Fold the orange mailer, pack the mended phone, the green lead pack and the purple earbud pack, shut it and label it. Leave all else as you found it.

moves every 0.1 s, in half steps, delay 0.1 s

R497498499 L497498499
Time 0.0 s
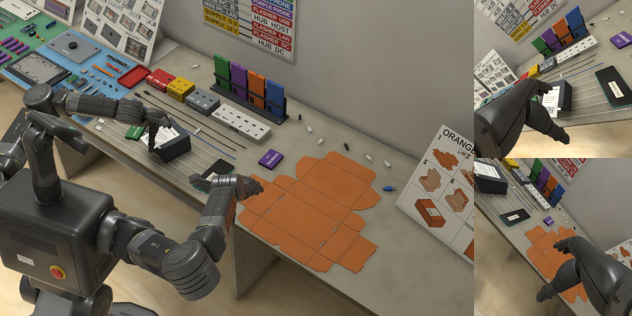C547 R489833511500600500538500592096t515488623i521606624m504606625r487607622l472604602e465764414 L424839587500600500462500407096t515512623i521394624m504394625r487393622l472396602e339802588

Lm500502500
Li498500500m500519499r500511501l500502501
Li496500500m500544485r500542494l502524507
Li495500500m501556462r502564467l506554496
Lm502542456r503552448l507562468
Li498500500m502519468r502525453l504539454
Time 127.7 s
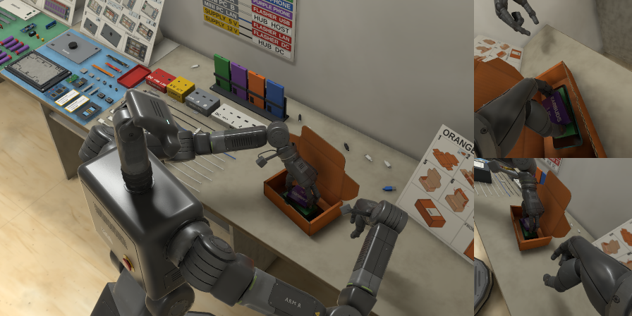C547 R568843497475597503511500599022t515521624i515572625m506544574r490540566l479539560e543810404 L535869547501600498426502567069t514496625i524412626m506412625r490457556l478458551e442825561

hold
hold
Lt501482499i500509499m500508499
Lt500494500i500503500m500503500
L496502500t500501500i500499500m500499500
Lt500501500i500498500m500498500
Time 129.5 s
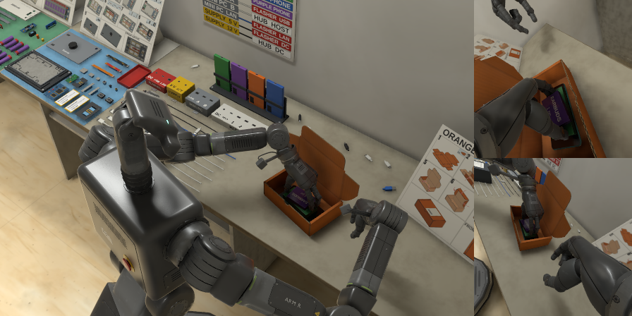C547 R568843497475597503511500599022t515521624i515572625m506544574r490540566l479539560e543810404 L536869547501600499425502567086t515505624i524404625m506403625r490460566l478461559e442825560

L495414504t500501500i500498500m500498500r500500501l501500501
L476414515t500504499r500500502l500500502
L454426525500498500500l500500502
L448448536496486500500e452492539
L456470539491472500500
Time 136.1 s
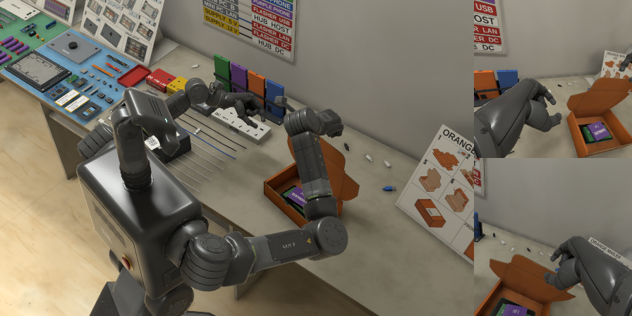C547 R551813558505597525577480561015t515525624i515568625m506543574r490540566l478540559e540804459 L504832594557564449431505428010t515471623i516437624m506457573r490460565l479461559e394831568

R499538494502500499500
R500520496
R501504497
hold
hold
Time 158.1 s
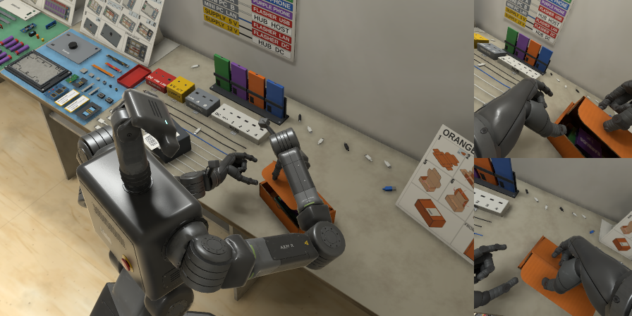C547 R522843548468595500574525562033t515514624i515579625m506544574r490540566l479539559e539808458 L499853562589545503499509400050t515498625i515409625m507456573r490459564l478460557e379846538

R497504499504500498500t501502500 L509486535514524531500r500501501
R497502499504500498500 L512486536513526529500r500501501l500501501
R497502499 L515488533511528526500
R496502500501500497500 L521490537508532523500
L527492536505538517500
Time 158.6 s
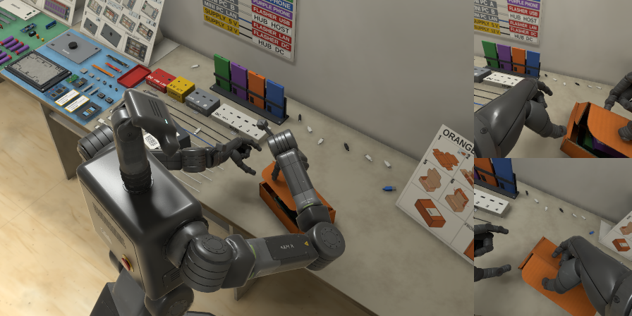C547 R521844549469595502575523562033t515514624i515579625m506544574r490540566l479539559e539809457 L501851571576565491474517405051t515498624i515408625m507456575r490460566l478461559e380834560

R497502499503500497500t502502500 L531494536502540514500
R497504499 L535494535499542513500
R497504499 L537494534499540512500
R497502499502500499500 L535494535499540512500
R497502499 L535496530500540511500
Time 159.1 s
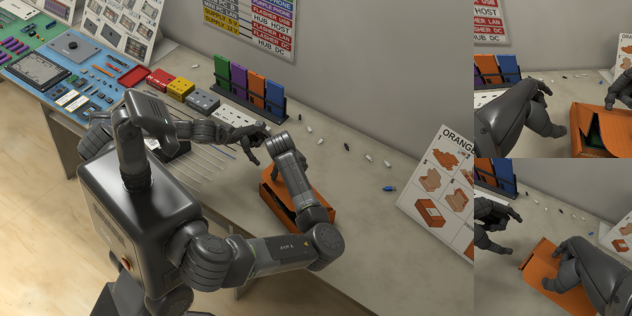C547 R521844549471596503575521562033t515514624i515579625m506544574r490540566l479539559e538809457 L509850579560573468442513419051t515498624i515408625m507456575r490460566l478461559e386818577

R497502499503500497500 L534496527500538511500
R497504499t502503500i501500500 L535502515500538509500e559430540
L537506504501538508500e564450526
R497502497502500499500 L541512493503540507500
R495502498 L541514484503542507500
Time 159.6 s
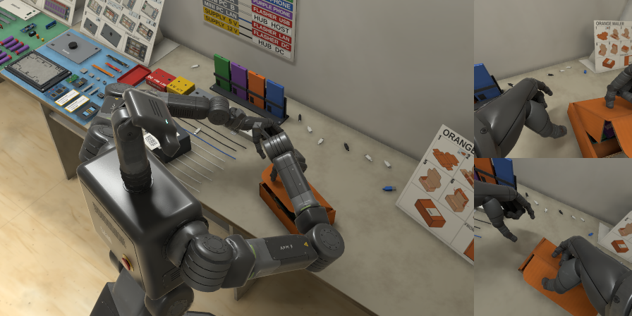C547 R521845549473596504576519563033t515514624i515579625m506544574r490540566l479539559e538810457 L517852583540578452418507443051t515498624i515408625m507456575r490460566l478461559e399801587

R495502498503500497500 L541516480503542507500
R496502500 L541514480503542507500
L540516482505542507500
R497502499502500499500 L540514482505542507500
R497502499504500498500i499499500 L539524479502540505500
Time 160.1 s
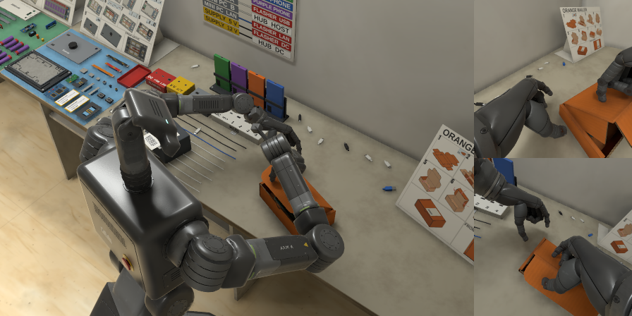C547 R520845549475597505576517563033t515514624i515580625m506544574r490540566l479539559e538810457 L526856579516581444403503476051t515498624i515408625m507456575r490460566l478461559e418805584

R496502500 L533542470502540504500
Rt501503500 L521552469503534503500
R497500499502500499500 L510534478503520501500
R497500499 L501510493
Rt501504500
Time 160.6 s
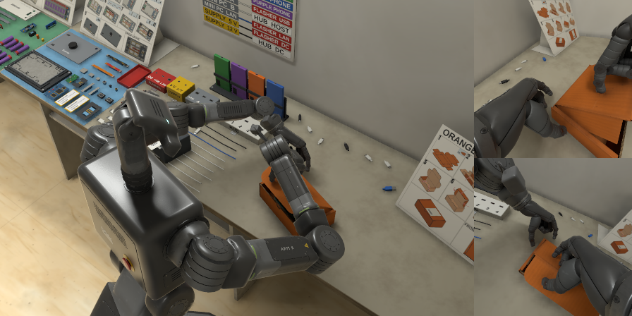C547 R520846550475597507576515563033t515514624i514579625m506544574r490540566l479539559e538811456 L532865574499582443400500502051t515498624i515408625m507456575r490460566l478461559e438809575

Ri501499500
L497500499
R495502498501502497500 L492502492500502500500
R489504496504504494500 L484504488500506500500
R487504495506506493500 L477504482500506500500
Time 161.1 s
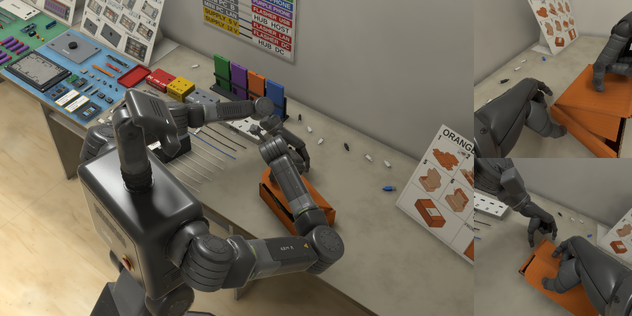C547 R520846549477597508577513563032t515515624i515580625m506544574r490540566l479539559e538811456 L531866573498582443400500503051t515498624i515408625m507456575r490460566l478461559e438809575

R487506495508508492500 L477502482500506500500
R489512496511506486500 L483502486
R491518495515502480500t500501500 L492500492
R497522497516500478500e498514486 L497498499500502500500
R503524501513500481500
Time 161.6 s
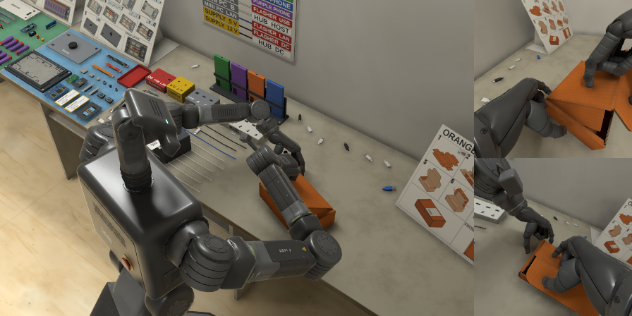C547 R518849549488598517580499560031t515515624i515579625m506544574r490540566l479539559e537814455 L527867570496582443400500507051t515498624i515408625m507456575r490460566l478461559e434811576

R511524504510500487500
R516522506t501502501i500500501 Li500501501
R518518507500500500500
R519514509498502505500t500504500 Li501502501
R514508507498502505500t500502500i500498500 Li501503500
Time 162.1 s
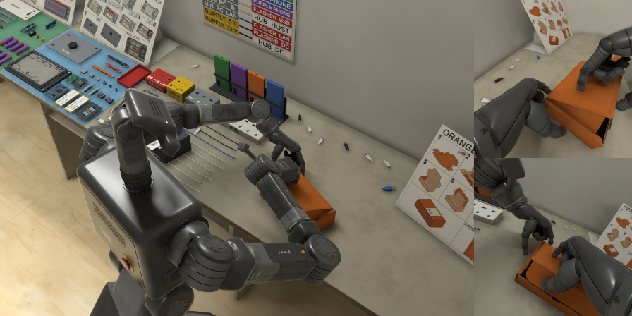C547 R520853551494597522579491560037t516510625i515579626m506544574r490540566l479539559e536816453 L527866570496582443400500507052t515498624i514406625m507456575r490460566l478461559e434811576

Rt499507499i500494499m500500499 Li501505500
R500510496504500494500t500511499i500492499m500500497r500500498l500500498
R494520492508500488500i500494499r500500497 Li501506501
R488524488505500491500t500512499m500500497l501500497
R488522488496500502500m500500497r500501498l501501498 Li501506501
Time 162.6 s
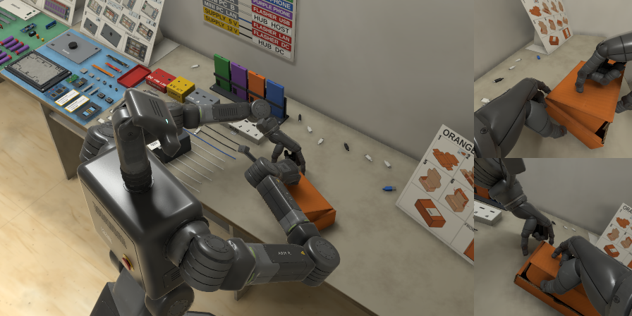C547 R520856551498597525579486560037t516509625i515578626m506544572r490540564l478539558e535817452 L527867571496582443400500507052t515498624i515406625m507456575r490460566l478461559e434811576

R486518484492500508500t500509499i501491499r500501498 L498500496
R487514481491500510500t500509500i501489499m500500498r500501498l500501498 Li501507501
R486510478491500510500t500509500i501487499m500500498r500501498 Li501506501
R485508476491500510500t500509499i500486498m500500497r500501497l500500498
R487510480489500514500t500509499i501487498m500500497l500500498e504496498
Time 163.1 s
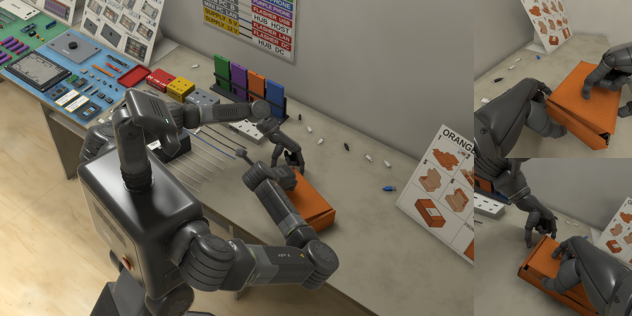C547 R517858548493598521579493560029t516516625i516576625m506544568r490541561l479540555e535819451 L527867570496582443400500507050t515498624i516411626m507456575r490460566l478461559e434811576

R490512487486502517500t500506499i500492499m500500497r500501497l500501498 Li500501500
R493512494485500520500t499497500i499507501m500500504r500499503l500499503 Li500500499
R491512495486500522500t499492501i498515502m500500506l500499503 Li500499500
R494508496489500516500i499516501m500500506 Li500498500
R498504496494500507500i500514501m500500505r500500502l500500502 Li500497500
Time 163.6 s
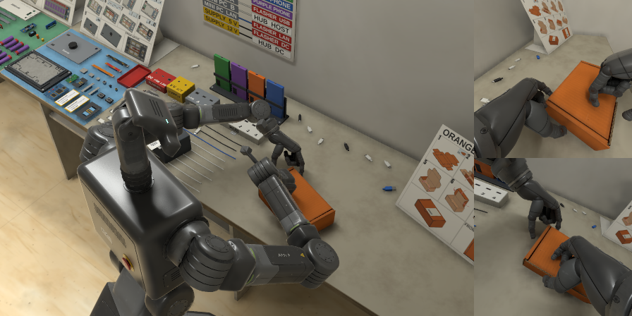C547 R514861545478597510579512560027t515517624i515574625m506544570r490541562l478539556e535819451 L527867570496582443400500507049t515498624i516411626m507456575r490460566l478461559e434811576

Ri500513500m500500502r500500502
Ri500512500m500500502
Ri500512500m500500501r500500502l500500502
Ri500513501r500500502
hold
R502506499l501500501 L502498499
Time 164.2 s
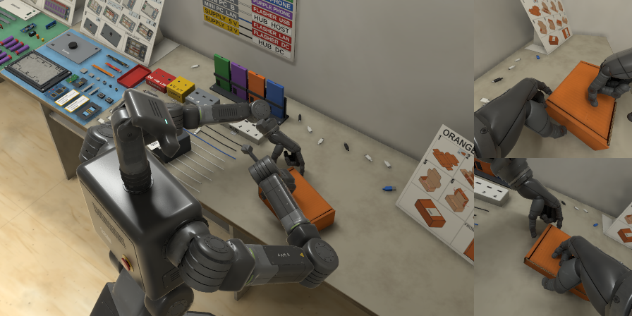C547 R514861545477597509579513560032t515514625i515577625m506544574r490541565l478539559e535818452 L527867570496582443400500507051t515498624i516409626m507456575r490460566l478461559e434811576

Ri500513500
L502498499
hold
Ri500513500
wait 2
Le499510494
Le499522487
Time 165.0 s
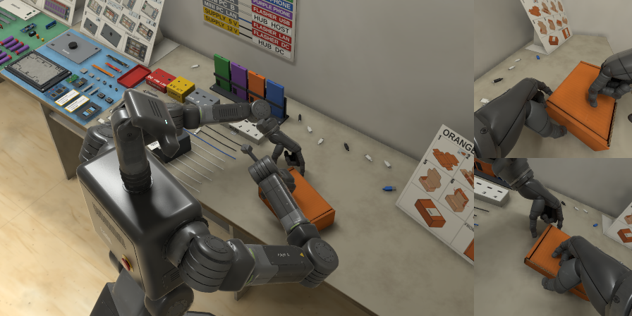C547 R514860545477597509579513560032t515514625i515579626m506544574r490541566l479539560e535818452 L527867570496582443400500507051t515498624i516409626m507456575r490460566l478461559e435811576

Le501528482
Ri500513499 Le502530479
Le505528476
Le507528475
Le508526474
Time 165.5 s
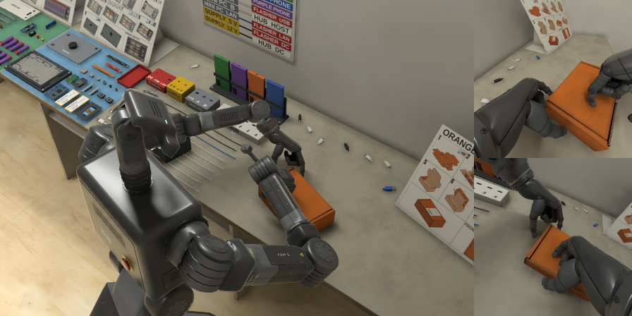C547 R514861545477597509579513560034t515514625i515581625m506544574r490541566l479539560e535818452 L527867570496582443400500507051t515498624i516409626m507456575r490460566l478461559e435817572

Ri499510500 Le510526474
R504500498t500495500i499515499 L497482503t500496500i500504500e505518482
R504480498 L489446516502498499500t500490500i500510500e486504504
R505464498i500514499 L474422525507494495500t500488500i500511500
R503454497i500498501 L440434518510488489500t500489500i500511500
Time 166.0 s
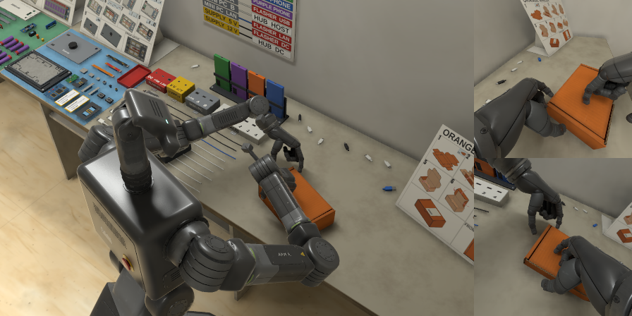C547 R514859545477597509579514560044t515510625i514595624m506544574r490541566l479539560e535818452 L526860572497582443400501506042t515492625i516415626m507456575r490460566l478461559e436822567

R499456494500498500500i500490501 L410462505512484484500t500490500i500512500
R509466485502494499500i500489501 L390472498514480478500t500491500i499511500
R523478477504488498500i500493500 L381470498516476476500t500491500i500505500
R535488469505484496500e527484453 L374470497517476475500t500500499i500503500
R536490467505482496500 L374472497517476475500t500492498i501512497m500500498r500500498l501500499
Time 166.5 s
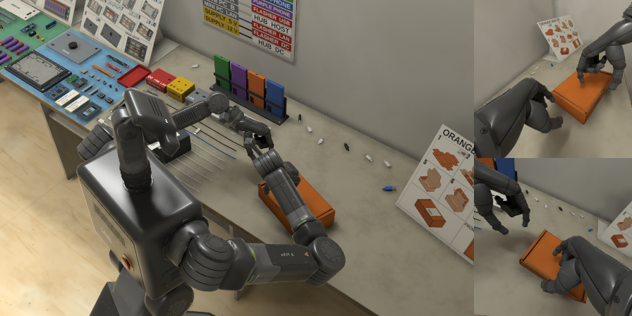C547 R517851542477597509576512564041t515509624i515585625m506544574r490541566l479539560e538815450 L503851575520588456402518491020t515478625i515429626m507456575r490460566l478461559e403829571

R534490468505482498500 L380472496516478476500t500499500i500502500m499500500r499500500l501500500
R531490471505484498500 L387474497514478478500t500495500i500505499m500500499r500500499e343460460
R529490472505484498500 L394474497514480478500t500503501i499494501m500500501r500500501e359458448
R529490472505484498500 L395474496514480478500t500501500e381488413
R531492471505484498500 L393476495516480478500e400514376
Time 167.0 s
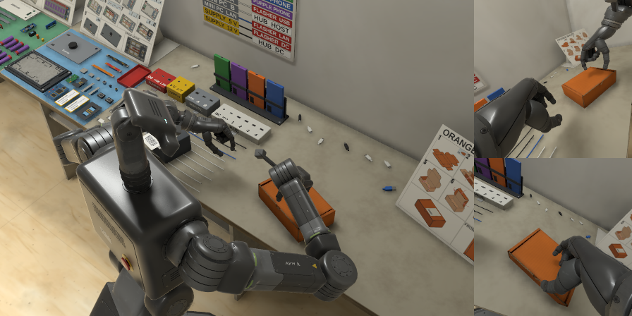C547 R525849535479597509566507575040t515509624i515585625m506544574r490541566l479539560e544811438 L475844576544586475411539476016t515476624i515433625m507457574r490460566l479461559e363823562

R533490470505484498500 L387480497516478478500i500499500e411516353
R535490469505482498500 L381484502517476475500e427510340
R536490469505482498500 L376502511517474475500e455520328
R534490468505482498500 L377520519518474477500e492534329
R535490469503482497500 L382532524516476478500e526540345
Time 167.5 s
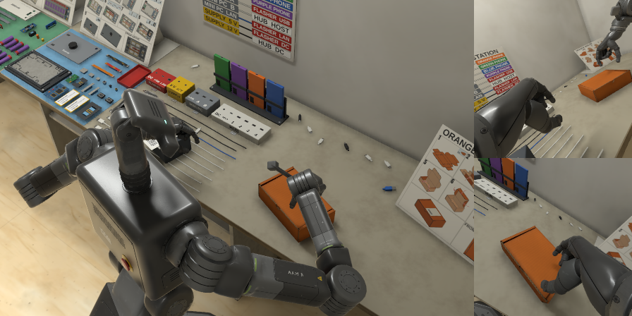C547 R533847528480597511554502584040t515509624i515585625m506544574r490541566l479539560e547808426 L447840578564577498427560468017t515476624i515431625m507456574r490460566l479461559e342826525

R536490469503482497500 L382534526518476477500e548540365
R537492470505482498500 L382536526517476475500e558538394
R537494470505482498500 L382536524517474475500e561536421
R537492470505482498500 L380536525517474475500e557532446
R535490469505482498500 L382536526517476475500e551530471
